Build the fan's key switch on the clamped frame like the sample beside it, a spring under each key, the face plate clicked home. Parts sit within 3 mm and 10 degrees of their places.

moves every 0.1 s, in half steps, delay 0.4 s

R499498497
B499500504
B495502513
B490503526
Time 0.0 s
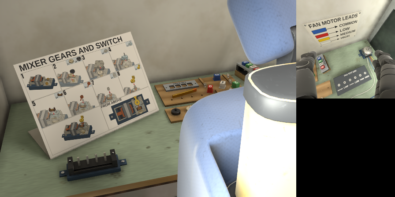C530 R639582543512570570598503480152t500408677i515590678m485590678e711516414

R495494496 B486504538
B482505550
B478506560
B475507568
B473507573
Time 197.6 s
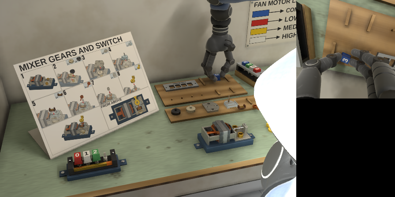C530 R563654562500600500408500461021t500478677i515524678m485519679e626540474

Rt500510496m500487495
hold
hold
R499478496
R497456495502498501500
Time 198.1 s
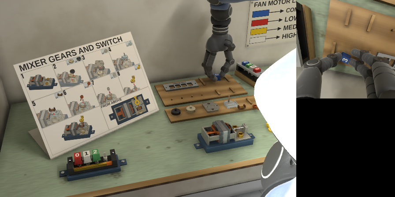C530 R563654562500600500408500461019t500479677i515524678m485518680e626540474

R489438482506492500500
R475434465510486501500
R455442442523478501500
R442460423536474499500
R438476416544472499500
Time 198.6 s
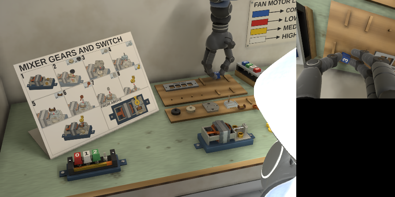C530 R563650562500600500408500461019t500480677i515524678m485518680e626538473

R438488418547472502500
R438494418547470502500
R437496415546470500500e547534490
R430496409539468497500e544570528
R425496405529464494500e520564542
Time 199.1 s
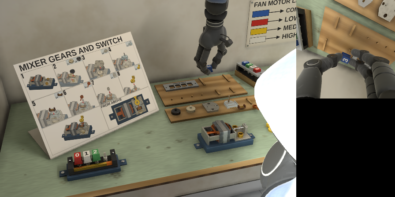C530 R551638547499597526417513445019t500480677i515524678m485518680e636530459

R421492404515464492500
R419490403500464487500
R419490405488462484500
R418492407481460481500
R418492407479460481500
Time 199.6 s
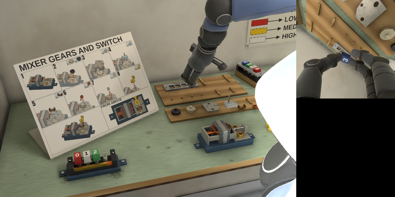C530 R531636522485579559439540432019t500480677i515524678m485518680e645538460

R418490407481460481500e436476524
R421490406484458484500e436474518
R419490405485458487500e434474517
R421490406483460486500
R420490408480460483500
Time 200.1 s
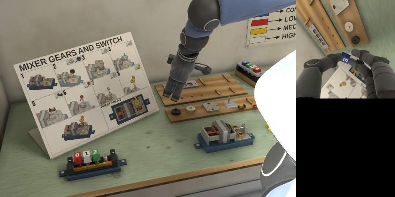C530 R512635499480586546469539413019t500480677i515524678m485518680e632532465

R421490410477462480500
R421490412475464480500
R423490413473464479500
R424492413473466479500
R427498418476468482500
